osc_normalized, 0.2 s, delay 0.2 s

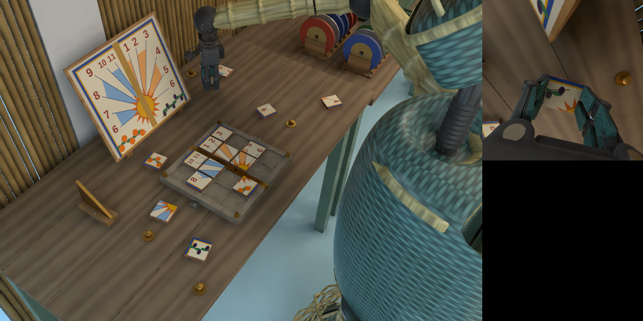R 890 -176 61, 1 0 -100, 84 -55 1, 56. Base. Camera -109 682 1095, 47 -48 -74, -71 -71 0

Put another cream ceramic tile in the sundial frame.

[-0.277, 0.068, 0.008, 0.003, 0.004, 0.394, 0.05, 0.000, 0.000, 0.000]
